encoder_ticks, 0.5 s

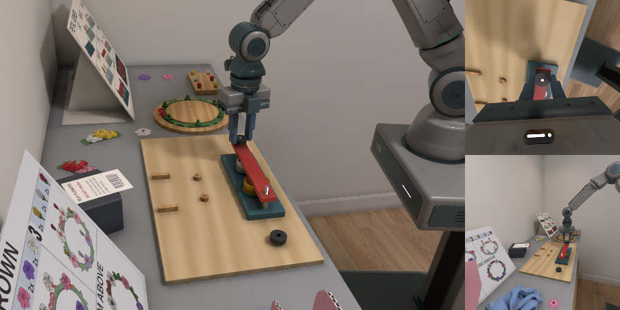R joints 21 33 30 108 -22 45 -95, 545 20 85, 0 0 -100, -90 -44 0, 31. Torso joints 477. Camera 640 969 586, -7 -86 -50, -100 4 7
2288,2421,2391,3274,1795,2564,963,31,477

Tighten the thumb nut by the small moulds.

2151,2394,2211,3272,1927,2544,1568,23,477
